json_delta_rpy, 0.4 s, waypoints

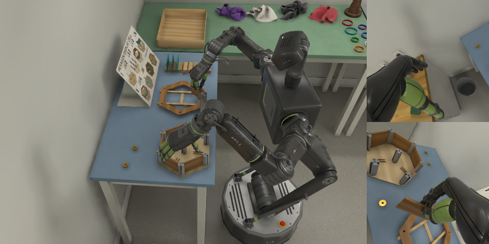R 390 -223 1057, 2 -2 -100, 86 51 1, 2, tips 14 37 124, 24 53 126, 7 55 125, -10 43 56, -22 41 51. L 524 340 1286, -1 0 -100, -100 0 1, 96, tips 15 12 123, 21 -106 124, 4 -106 125, -13 -107 122, -28 -104 102. Base. Camera 549 1027 2207, -4 -67 -75, -100 9 -3

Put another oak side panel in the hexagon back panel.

{"right": {"position": {"x": 30.9, "y": 158.6, "z": -6.4}, "rotation": {"roll": -0.9, "pitch": -0.5, "yaw": 16.7}, "grip": 0.00, "thumb": {"thumb_x": 1.4, "thumb_y": 9.7, "thumb_z": -3.2}, "index": {"index_x": -1.2, "index_y": -5.7, "index_z": -2.0}, "middle": {"middle_x": -0.6, "middle_y": -3.8, "middle_z": -1.8}, "ring": {"ring_x": -0.3, "ring_y": -0.5, "ring_z": 0.1}, "little": {"little_x": 0.4, "little_y": 0.0, "little_z": 0.0}}, "left": {"position": {"x": -0.2, "y": 1.8, "z": -0.3}, "rotation": {"roll": -0.1, "pitch": 0.0, "yaw": 0.0}}}
